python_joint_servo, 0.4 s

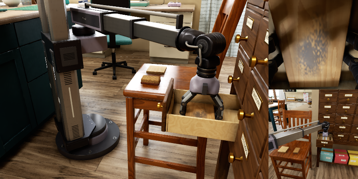R joints 84 221 233 0 -90 -39, 145 -929 656, 0 0 -100, 70 -71 0, 95, tips 18 -57 148, 18 54 147, -18 54 147, -18 -56 147. Torso joints 572. Camera -382 -1395 1069, 45 79 -42, 87 -50 -1
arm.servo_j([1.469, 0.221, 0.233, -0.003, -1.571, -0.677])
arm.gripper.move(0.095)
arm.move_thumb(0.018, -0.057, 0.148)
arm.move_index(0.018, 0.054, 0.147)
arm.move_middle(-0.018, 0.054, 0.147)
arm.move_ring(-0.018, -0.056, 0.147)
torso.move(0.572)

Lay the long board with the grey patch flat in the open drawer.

arm.servo_j([1.469, 0.221, 0.232, -0.003, -1.570, -0.677])
arm.gripper.move(0.103)
arm.move_thumb(0.018, -0.060, 0.148)
arm.move_index(0.018, 0.057, 0.147)
arm.move_middle(-0.018, 0.058, 0.147)
arm.move_ring(-0.018, -0.060, 0.147)
